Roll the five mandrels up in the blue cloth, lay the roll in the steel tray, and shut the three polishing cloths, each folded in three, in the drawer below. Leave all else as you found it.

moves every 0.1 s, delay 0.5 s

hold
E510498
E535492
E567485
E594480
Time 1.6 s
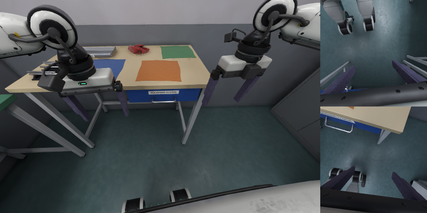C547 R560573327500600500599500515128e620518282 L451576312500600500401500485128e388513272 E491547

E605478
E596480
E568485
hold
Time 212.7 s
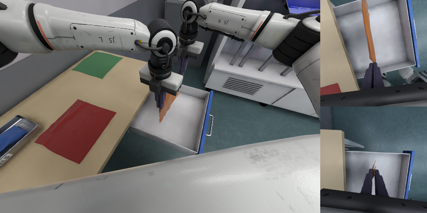C555 R525596364500600500590500456009e581529314 L500596315500600500590500456002e430514294 E490556

R497510502 L495511501
R494510503 L493510503
R490508504 L491508504
R487508505501500502500 L487508505501500502500
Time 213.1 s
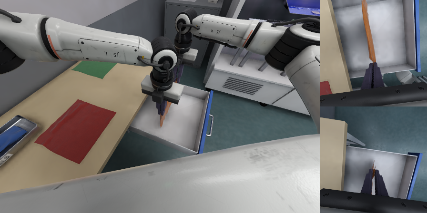C555 R522601363500600500592500461009e579531314 L501601313500600500592500461002e430516295 E490556

R485510505502500504500 L485510506501499503500
R487510505 L487510506501499503500
R489510505501500502500 L489509505501500503500
R489510505501500503500 L489509504501500503500
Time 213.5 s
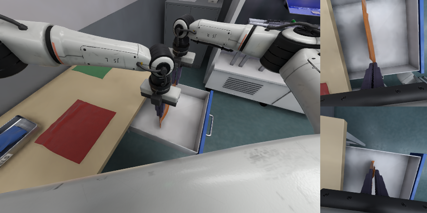C555 R520605364500600500592500461009e576533315 L499605313500600500592500461002e428518295 E490556

R489510504502500503500 L489510504501500502500
R490510505502500503500 L490511505501500502500
R490511504501500503500 L489511504502500503500
R489511504501500503500 L489511504502500504500
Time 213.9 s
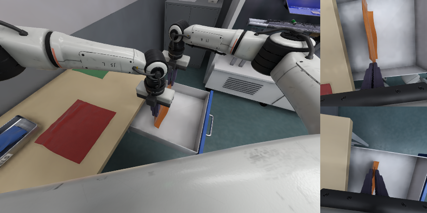C555 R514610367496600501592504461009e572536316 L493610316496600502592505462002e427519295 E490556

R489511504502500503500 L489511504501500504500
R487514505502500504500 L488514505501500504500
R486517506502500504500 L486517506502500504500
R487516506501500503500 L487516506502500503500
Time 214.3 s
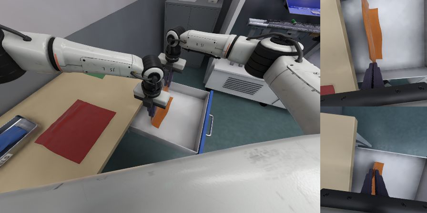C555 R509615369491600503592509461009e570539316 L488614318492600504592509462002e426521295 E490556

R490513504501500502500 L490512505501500502500
R493507503 L494507502
R498502501
hold
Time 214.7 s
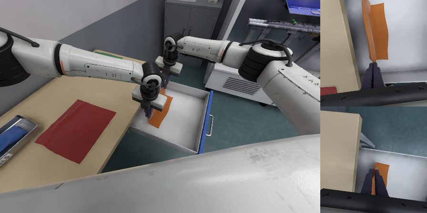C555 R503621371486599506591515462009e567543316 L482621320486599506591515462002e427523295 E490556

L500500500
hold
hold
hold
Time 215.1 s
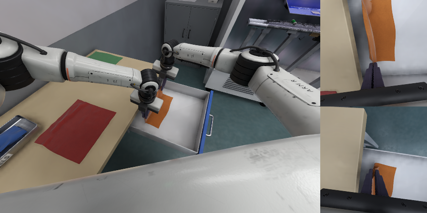C555 R500624372484599507591517462009e564545315 L480624322484599506591517462002e426525295 E490556

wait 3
R504502498501500503500 L503502498501500502500
R508504496501500505500 L507503496502499504500e518498503
R512504494501500505500 L511504494503499505500
R513504493502500505500 L513504493502500505500
R513505492502500504500 L513506492502500505500
